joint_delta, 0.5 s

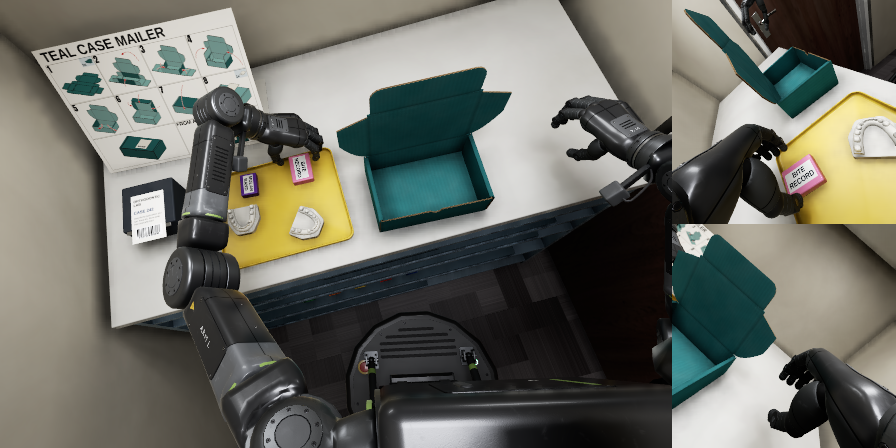R joints 13 27 2 124 40 -74 -2, 472 -233 1034, 35 14 -93, 86 34 37, 44, tips 15 17 124, 21 76 125, 4 77 126, -13 77 122, -28 79 110. L joints 53 37 -38 59 87 -86 -75, 537 286 930, 0 0 -100, -14 99 0, 64, tips 15 -8 124, 21 -86 126, 4 -86 125, -12 -87 122, -28 -89 109. Torso joints 378. Base. Camera 105 139 1704, 33 8 -94, -4 -99 -10

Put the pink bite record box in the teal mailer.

R500500500500500500500501t500500500i500500500m500500500r500500500l500499500 L473475498444488538444501t500500500i500500500m500500500r500500500l500501500 B500500500
